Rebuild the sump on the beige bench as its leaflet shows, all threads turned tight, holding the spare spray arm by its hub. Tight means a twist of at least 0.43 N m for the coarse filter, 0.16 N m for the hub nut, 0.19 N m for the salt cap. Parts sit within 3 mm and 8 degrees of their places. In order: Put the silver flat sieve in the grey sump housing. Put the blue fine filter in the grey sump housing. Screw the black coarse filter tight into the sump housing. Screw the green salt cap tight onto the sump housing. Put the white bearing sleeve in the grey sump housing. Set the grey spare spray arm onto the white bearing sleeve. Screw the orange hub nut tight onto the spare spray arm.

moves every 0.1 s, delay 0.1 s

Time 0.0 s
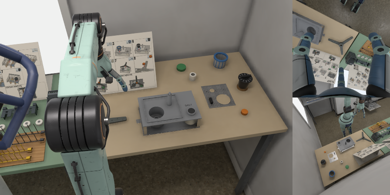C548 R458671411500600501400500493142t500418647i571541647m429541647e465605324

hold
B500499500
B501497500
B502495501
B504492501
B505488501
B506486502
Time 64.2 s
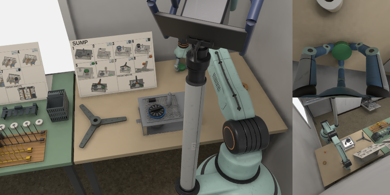C548 R545764549500600500401500511046t500470646i527517646m472516645e561671469

R500482491500494500500
R500477482500489500500
R501474469500483500500
R502472458500477500500
R501473450499471500500
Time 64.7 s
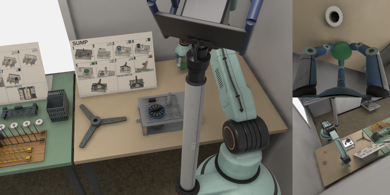C548 R545753538500600501401500489046t500470646i527517646m472516645e562656463

R501475445499466500500i475483488
R501477441499462500500
R502479440499460500500
R502482441499460499500
R501484440499459499500
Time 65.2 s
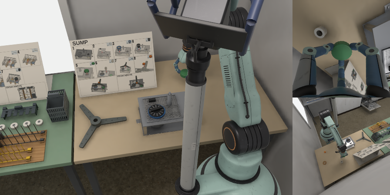C548 R546740503500600501435501424046t500470646i527517646m473516645e565625437

R501486439499459500500
R502487438499460500500
R502490438499463500500
R501493439499466500500
R501497445499472500500
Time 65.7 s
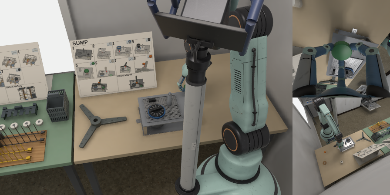C548 R546734470500600501502501400046t500470646i527517646m473516645e571611412

R502502450498478500500
R501507461498487500500
R500511473499493500500
R500513486
R500511495
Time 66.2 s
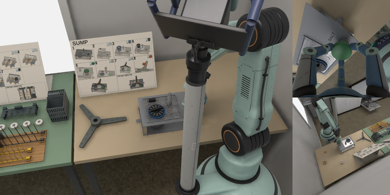C548 R547738451500600500525500403046t500470646i527517646m473516645e574608403

R500508499t500520492i475482487
R500504500
R500502500
hold
hold
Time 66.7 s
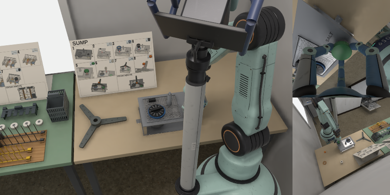C548 R547741450500600500525500403046t500470646i527516646m473516645e573609405

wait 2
R501502500
R501504500
R501505500
R500505500
R500506500
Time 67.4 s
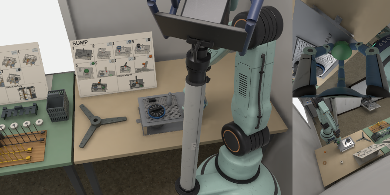C548 R547743450500600500525500403046t500470646i527516646m473516645e572609407

R500506500
R500506500
R500505500
R500504500
R500503500
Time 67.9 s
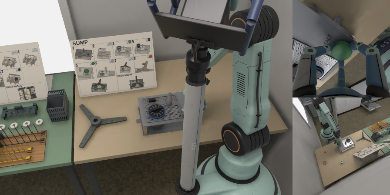C548 R547746450500600500525500403046t500471646i527516646m473517645e570610410

hold
hold
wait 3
R500502500500512500500
R501502500500526500500
R501502500499539500500
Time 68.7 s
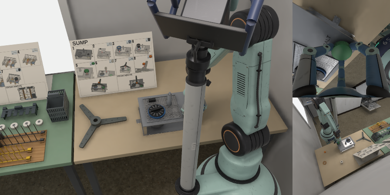C548 R547746450500600501507501400046t500470646i527516646m473517645e570610409

R501502500499549500500
R501502500500552499500
R501502500500554499500
R500502499499555500500
R500502499499555501500
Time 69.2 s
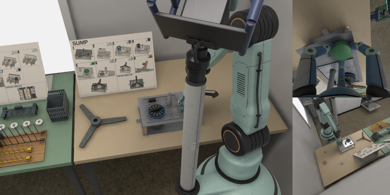C548 R547746450500600500421500439046t500470646i527516646m473516645e570610410

R500502499500553500500
R500502499500555500500i474484487
R500502499500554500500
R500502499500555500500
R499502499500554500500
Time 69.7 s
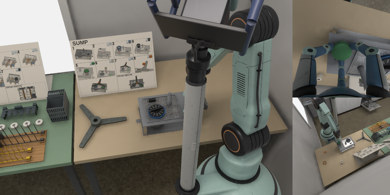C548 R547746450500600501406500535046t500470646i527516646m473516645e570610410

R499502499500554500500
R499502500500554500500
R499502500500555500500
R499502500500555500500
R499502500500553500500
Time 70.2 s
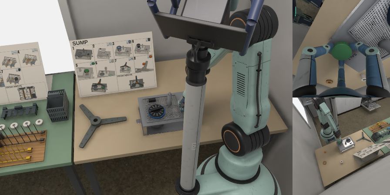C548 R547746450500600500482500598046t500470646i527516646m473516645e570610410

R499502500500554500500
R499502500500554500500
R499502501500555500500
R499502501500554500500
R499502501501554499500
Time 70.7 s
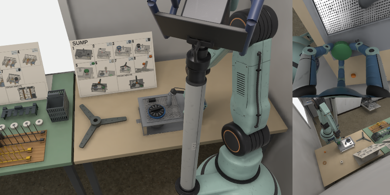C548 R547746450500600500573501568046t500470646i527516646m473516645e570610410

R499502501500555499500
R499502501500553500500
R500502502500554500500m524484488
R500502501500554499500
R500502501500552499500t500516494i480488491m519488492
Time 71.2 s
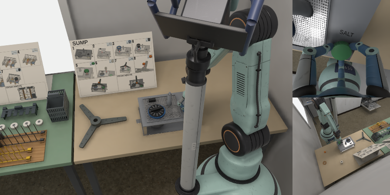C548 R547746450500600500596500472046t500470646i527516646m473516645e570610410

R500502501500543500500t500505498i493496498m507496498
R500502501500530500500t500499500i501500500m500501500
R500502501500517499500t500497500i503501500m498502500
Rt500495500i504502500m496502500
Rt500492500i506503500m494503500
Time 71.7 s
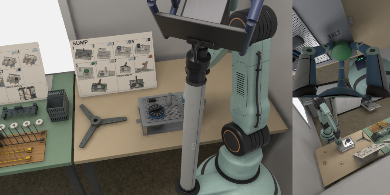C548 R547747450500600500572500431053t500467646i530518646m470518646e570610411

Ri505502501m494503501
R500500500500498500500m497501501
R500500500500488500500
R500500500500475500500
R500499500500461501500t500500501
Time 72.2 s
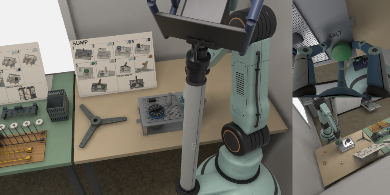C548 R547747450500600500584500445064t500460646i535520647m465520647e570611411

R500499500500449501500
R500499499500445500500
R500499499500443500500
R500499499500444500500
R500499500500444500500
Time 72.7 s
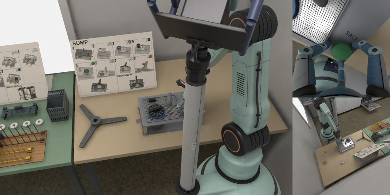C548 R547746450500600500594500534064t500460647i535520647m465520647e570610410

R500499500499444500500
R500500500499444500500
R500501500500444501500
R500500500500444501500
R500500500500443500500
